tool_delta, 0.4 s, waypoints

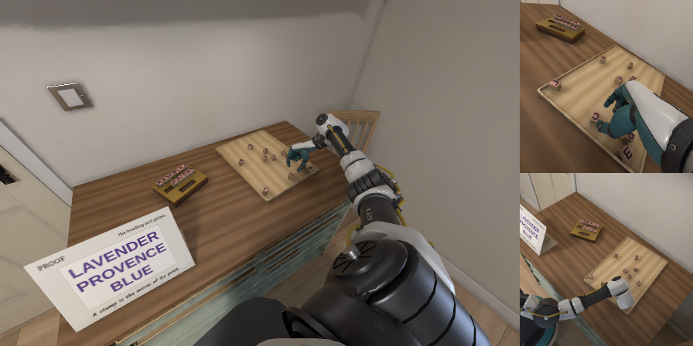R 156 551 617, -20 94 -27, -80 0 60, 18, tips 15 24 124, 15 70 125, 6 43 74, -10 40 66, -21 39 59. Base. Head -40 42. Camera 1470, 1 69 72, 100 -1 0

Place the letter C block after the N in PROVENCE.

R497500535500500499498t500502500i500497500m500500500r500500500l500500500 B500500500 E501500
